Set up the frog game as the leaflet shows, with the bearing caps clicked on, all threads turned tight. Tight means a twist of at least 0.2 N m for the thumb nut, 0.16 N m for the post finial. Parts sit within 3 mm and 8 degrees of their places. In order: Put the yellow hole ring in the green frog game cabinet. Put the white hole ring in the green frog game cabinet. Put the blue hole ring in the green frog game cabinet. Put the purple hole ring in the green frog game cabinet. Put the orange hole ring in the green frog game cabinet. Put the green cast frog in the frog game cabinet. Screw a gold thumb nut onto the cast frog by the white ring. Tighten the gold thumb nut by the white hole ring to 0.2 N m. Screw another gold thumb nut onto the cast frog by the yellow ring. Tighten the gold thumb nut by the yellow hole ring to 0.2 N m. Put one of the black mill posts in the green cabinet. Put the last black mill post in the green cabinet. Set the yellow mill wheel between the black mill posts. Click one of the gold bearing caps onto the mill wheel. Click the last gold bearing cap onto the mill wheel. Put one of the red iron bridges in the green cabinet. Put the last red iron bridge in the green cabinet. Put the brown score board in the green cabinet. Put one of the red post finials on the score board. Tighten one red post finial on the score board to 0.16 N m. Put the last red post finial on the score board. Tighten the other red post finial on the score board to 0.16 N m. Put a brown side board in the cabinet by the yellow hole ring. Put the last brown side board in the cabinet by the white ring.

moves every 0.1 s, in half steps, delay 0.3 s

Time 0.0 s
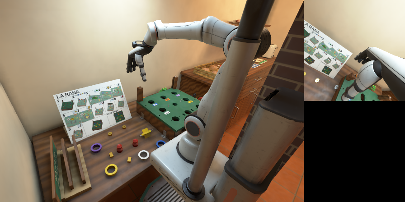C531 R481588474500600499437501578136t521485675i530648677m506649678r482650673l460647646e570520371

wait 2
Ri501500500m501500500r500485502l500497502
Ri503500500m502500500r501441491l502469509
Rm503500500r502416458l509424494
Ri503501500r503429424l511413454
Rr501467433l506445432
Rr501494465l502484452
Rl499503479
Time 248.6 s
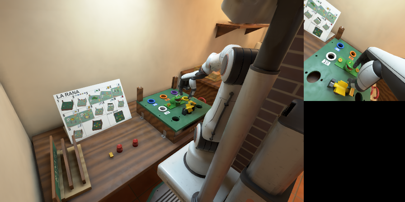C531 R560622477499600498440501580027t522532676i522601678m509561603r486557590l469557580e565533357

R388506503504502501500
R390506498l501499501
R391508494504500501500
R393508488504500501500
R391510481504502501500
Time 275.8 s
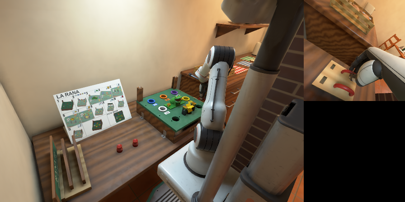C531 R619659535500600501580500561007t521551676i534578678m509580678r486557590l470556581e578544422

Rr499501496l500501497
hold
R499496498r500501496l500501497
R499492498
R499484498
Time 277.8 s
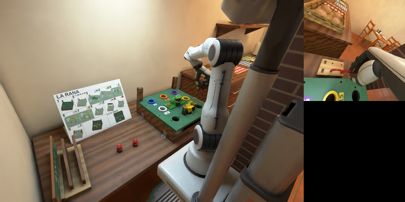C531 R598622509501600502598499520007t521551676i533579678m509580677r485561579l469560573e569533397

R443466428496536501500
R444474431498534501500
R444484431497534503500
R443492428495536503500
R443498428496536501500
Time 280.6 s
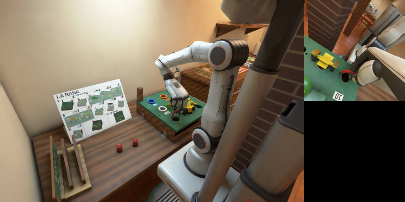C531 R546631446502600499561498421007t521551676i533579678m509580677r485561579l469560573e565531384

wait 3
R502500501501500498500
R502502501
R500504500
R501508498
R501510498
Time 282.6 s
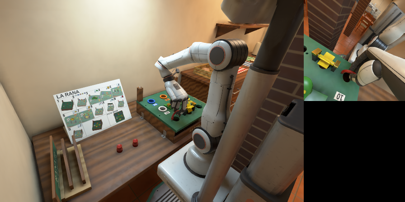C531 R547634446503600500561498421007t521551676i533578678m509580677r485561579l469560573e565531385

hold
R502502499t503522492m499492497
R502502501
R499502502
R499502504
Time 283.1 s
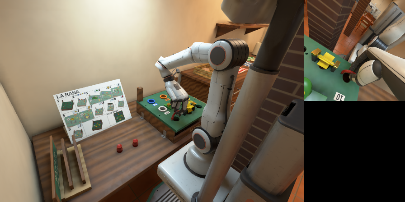C531 R547634446503600500561499421007t521551676i533578678m509580677r485561579l469560573e565531384

R497502503
hold
R496502499
R495502496
R495502494
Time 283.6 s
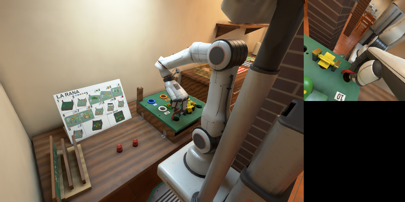C531 R547634446503600500561498421007t521551676i533579678m508580677r485561579l469560573e565531385

R498502493
R500502492
hold
R502502494
R503502497
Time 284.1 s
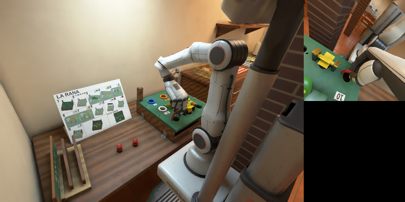C531 R547634446503600500561498421007t522551676i533579678m508580678r485561579l469560573e565531385

R502502501
R501502502
R501502504
R499502504
R497502503
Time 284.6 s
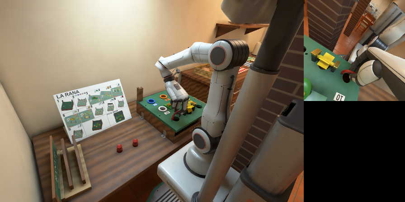C531 R547634445502600500561499421007t521552676i533579678m508580678r485561579l469560573e565531384

R496500501
R494500498
R497502497
R501502496
R502504494
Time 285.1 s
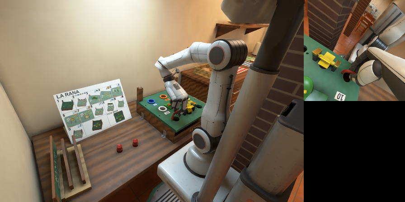C531 R547634446503600500561498421007t521551676i533579678m508580678r485561579l469560573e565531385

R499506496t502522492i498487495m500491496
R499506498
hold
hold
R499502498
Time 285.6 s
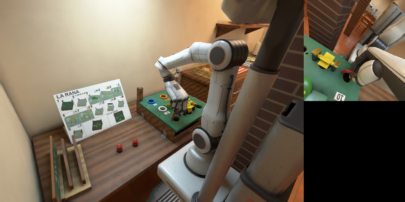C531 R547634446503600500561499421006t521551676i534579678m508580678r485561579l469560573e565531385

R499500498
R499496498
R499490498
R500490500
R500492500
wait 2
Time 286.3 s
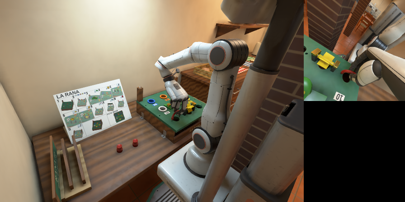C531 R547633446503600500561498421007t521551676i534578678m509580678r485561579l469560573e565531384

hold
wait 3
R500500500499502496500
R498502499500504494500
R498508499
R502510501501502498500
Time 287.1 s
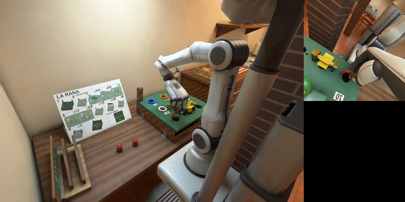C531 R547632446503600500561498421007t521551676i534578678m509580678r485561579l469560573e565531384

R502508501
R501504498
R501502498
hold
hold
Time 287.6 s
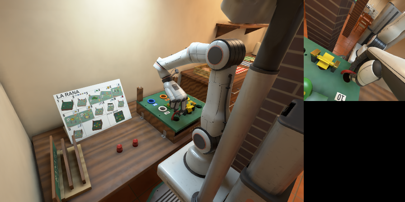C531 R546634446506600500559496419007t521551676i534578678m509580678r485561579l469560573e564531386

hold
R502500501
R502502501
R500508500
R501512498
R500510500
R502504501
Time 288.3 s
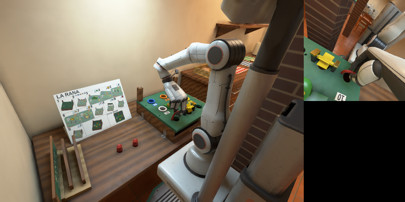C531 R546635446506600500559496419007t521551676i534578678m509580678r485561579l469560573e564531386

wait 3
Rt501511497i498493498m500495498
R501500498t500499500i500499500m500499500
Ri500501500m500501500
R500500500t500499500i500502500m500502500
R502496501t500499500i500503500m500503500
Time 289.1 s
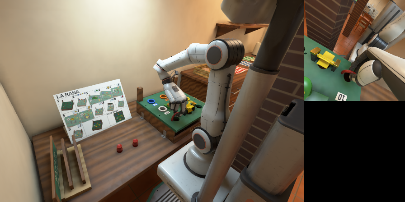C531 R546637446506600500559496419007t521551676i534579679m509580678r485561579l469560573e563531387

R502490501t500498500i500503500m500503500
R502478501500498500500t500492500i500510500m500508500r500498505l501497503
R505468504t500491500i500511500m500509500l500498504
R512464514500492500500t500494500r500497510l501497508
R522464530502484501500r500499506l501499505
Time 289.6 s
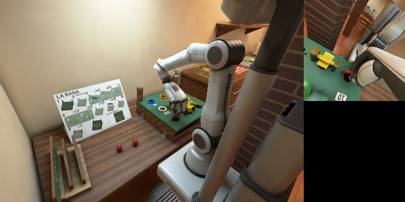C531 R546635446506600500559496419014t521548677i534582679m509584678r485561579l469560573e564531387

R535470544501474502500r500500505
R542478553501468502500i499500499r500500503l501500502
R548482561503466503500r500500503l500500502
R548484563503466503500r500500503l500500502
R548484561503464503500r500499502l500500502
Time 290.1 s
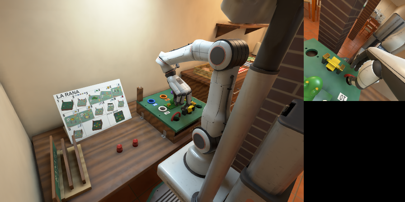C531 R552627453504600501571498430031t521540677i534593679m509592678r486558589l469556580e565531384

R548486561503464503500r500499502l501500502
R548492563503464503500
R548498563501466502500l501499501
R548506563503466503500
R548514563503464503500
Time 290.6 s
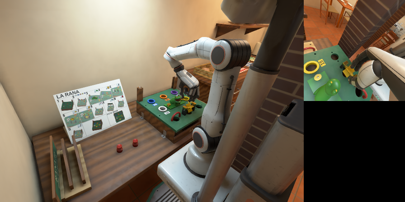C531 R565622470498600503590503457031t521540677i533592678m509592678r486557593l469556584e567531384

R548522561503464503500
R548526563503466503500
R548530563503464503500
R546530562501464502500
R546528562501466502500
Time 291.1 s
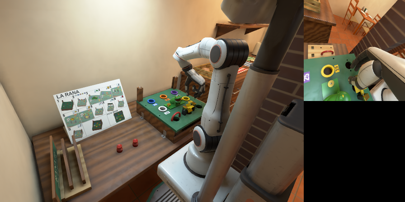C531 R578626488492600501599508489031t521540677i533592678m509592678r486557594l470555584e567531387

R548528563503466503500
R548530563503464503500
R546528562501466502500
R547528565501466504500
R545530564501466504500
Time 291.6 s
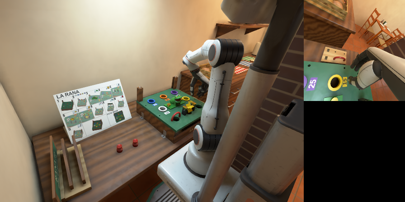C531 R591634505489599496597512523031t521540677i533592678m509592678r486557594l470555584e569533396

R543534559501468502500
R538538553502470501500
R529542540502478501500
R518540524502486501500
R507526511
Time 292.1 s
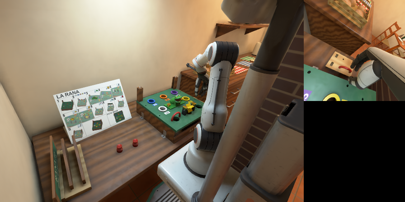C531 R605644523487599488582517554031t521540677i533592678m509592678r486557594l470555584e575538412

R501514502
hold
R499500498502500501500
hold
hold
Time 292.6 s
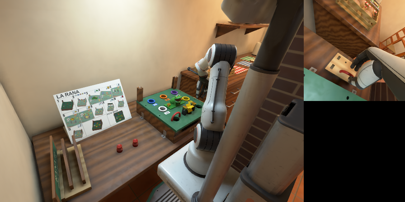C531 R608651526488598488578517560031t521540677i533592678m509592678r486557594l470555584e576540417

hold
hold
hold
R499498498
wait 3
R498502499
R499508498
R499520498
R499530498
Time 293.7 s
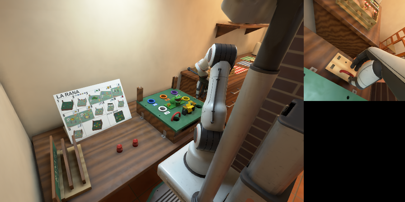C531 R607651526487599488578517560031t521540677i533592678m509592678r486557594l470555584e576540416

R499528498
R499520498
R499512498
R501506498
hold
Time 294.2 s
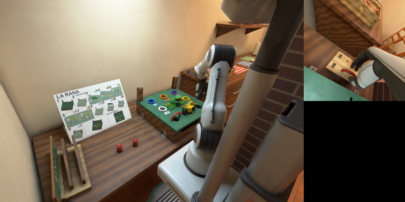C531 R607657526487598488578517560031t521540677i533592678m509592678r486557594l470555584e577541419

hold
hold
Rt500505500i500496500m500494499
hold
Rt500505500m500495500
Rt500504500i500496500m500496500
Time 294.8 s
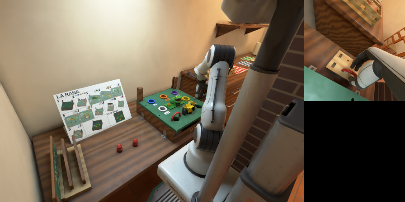C531 R607659526487599488578517560031t521540677i533592678m509592678r486557594l470555584e577542419

Rt500504500i500496500m500496500
Rt500504500i500496500m500495500
Rt500504500i500496500m500496500
Rt500504500i500496500m500496500
Rt500499500i500496500m500499500
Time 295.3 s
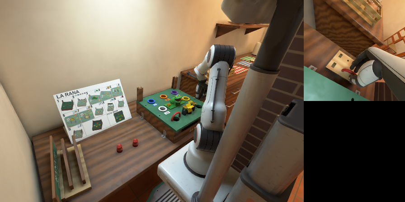C531 R607659526487599488578517560015t521548677i533586678m509584678r486557594l470555584e577542419

Rt500499500i500496500
Rt500502500i500501500m500499500
Rt501512497i499498499m500495498r500500498l500501499
Rt502520494i499494498m499492497r500500496l501501496
Rt502524492i498490497m499489495r500500496
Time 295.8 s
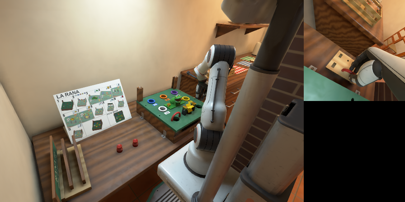C531 R607659526487599488578517560011t521548677i534581678m509581678r486557594l470555584e577542419

Rt502522492i498490496r500500496l501501496
Ri498489496m499488494r500500496l501501496
Rr500500496
Rr500501496l500501497
Rr500501496l500501497
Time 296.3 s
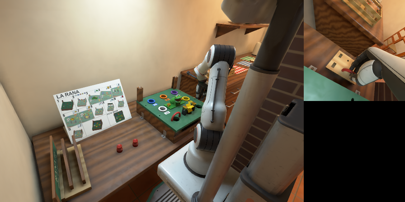C531 R607659526487599488578517560007t521552676i533581678m509581678r486557589l470557580e577542419

hold
R498496499r500501496l500501497
R498488499
R499480498
R499466496500498500500r499502498l500501499
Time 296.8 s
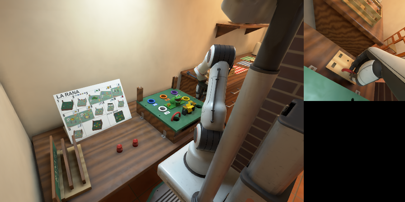C531 R607659526487599488578517560007t521552676i533581678m508580678r486558583l470558575e577542419

R498452493500494500500
R496438486500486500500
R494426479500478500500
R490422472500470500500
R489422467500466500500
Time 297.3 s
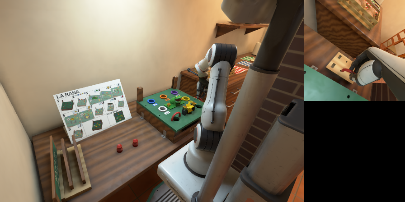C531 R607650525488599488576517563007t521552676i533581678m508580678r486560580l469560573e576540416

R490432465499464502500
R490448465499462502500
R489468467499462502500
R490484465499464502500
R490494465500464500500
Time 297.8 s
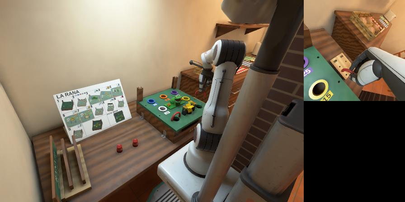C531 R604631517492599485554516583007t521552676i533581678m508580678r486560580l469560572e575534401

R489496467500464500500
R489498467499464502500
R488498465499464502500
R488498465499464502500
R488496465499464502500
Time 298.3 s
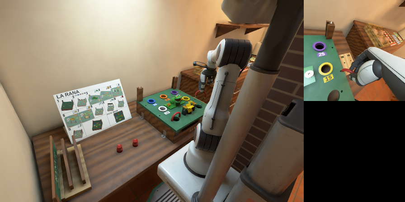C531 R601628509498599484522516596007t521552676i533581678m508580678r486560580l469560572e573532391

R490498465499464502500
R489498467499464502500
R489498467499464502500
R490498465499464502500
R488498465499462502500
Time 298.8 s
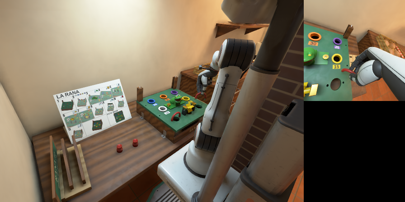C531 R598628499503599485487516598007t521552676i533581678m508580678r486560580l469560572e572531384

R488498465498464501500
R490500465498464501500
R491504468498466501500
R493510475498472501500t501521493r500501499
R495518482498482501500
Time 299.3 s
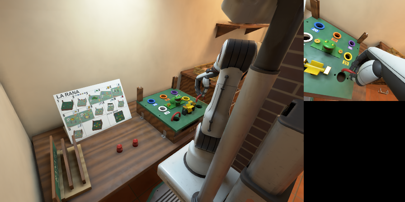C531 R595627490508599487454515587007t521552676i533581678m508580678r486560580l469560572e571531381

R495520488498490501500
R497514495
R501506498
hold
hold
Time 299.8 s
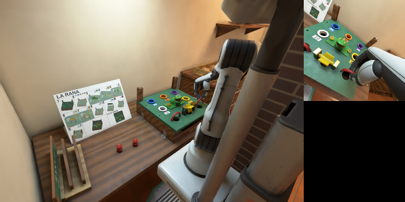C531 R594631485510599489437515576007t521552676i533581678m508580678r486561579l469560572e572531382

R498498499
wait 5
R501500498503500503500
R501500498505500506500
R501504498503500503500
R500508500
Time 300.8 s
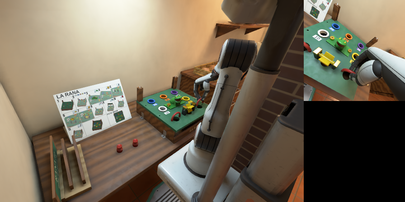C531 R594632485510599488437515577007t521552676i533581678m508580678r486561579l469560572e572531382

R500510500
R501508498
R499506498
hold
hold
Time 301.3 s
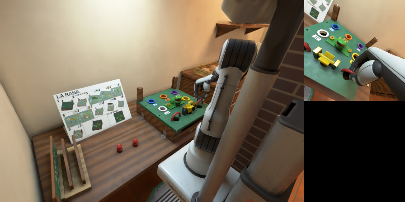C531 R594633485507599490437512577007t521552676i533581678m508580678r486561579l469560572e572531382

R500498500
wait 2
R500500500
R500502500
R498508499
R498512499
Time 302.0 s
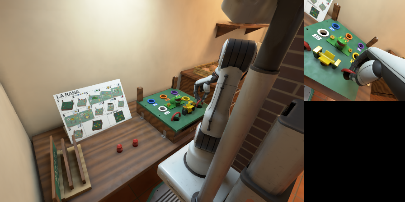C531 R594635485507599490437512577007t521552676i533581678m508580678r486561579l469560572e572531382

R498508499
R501504498
hold
hold
hold
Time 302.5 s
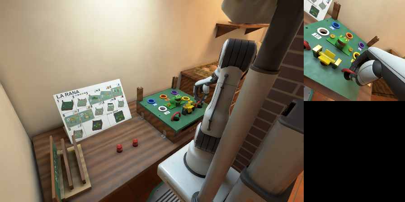C531 R594637485507599490437512577007t521552676i533581678m508580678r486561579l469560572e573531383

Rt501510497i499494498m500494497
R498498499t500501500i500499500m500499500
Rt500499500i500501500m500501500
R500498500t500499500i500502500m500502500
R500496500t500499500i500503500m500502500
R500490500t500498500i500503500m500503500
R498478499t500492500i500508500m500508500r500500504l501497503
R495466496500498500500t500491500i500508500m500509500r500498505l500498504
R477460493500496500500r500497510l501497508
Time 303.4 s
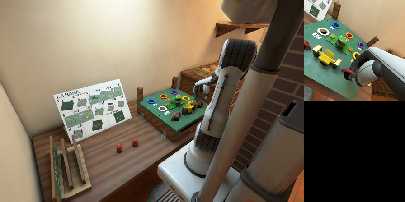C531 R594636485507599490437512577012t521550677i534583678m508583678r486561579l469560572e572531383

R458458487500494500500l500499505
R435460480500490500500t501500500r500500505
R416466472499488502500r500500503l501500502
R407474469499486502500r500500503l501500502
R403478468499484502500r500500503l501500502
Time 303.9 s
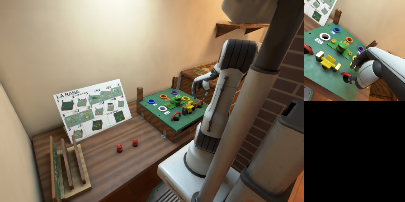C531 R589628484508599491435512575030t521541677i534592678m508592678r486558589l469556580e570531378

R401486468499484502500r500499502l500500503
R402494466499484502500
R402500464499484502500
R403502462499486504500l501499501
R401504461499484504500
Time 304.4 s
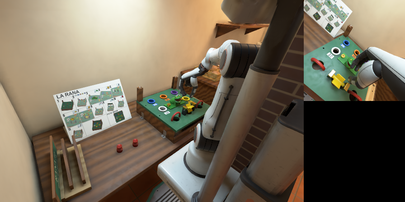C531 R564621476510599493425512565030t521541677i534592678m508592678r486558593l470556583e567531364

R402506459499484504500
R402508459501484504500
R404508458501484504500
R404506458499482504500
R405508456499482504500
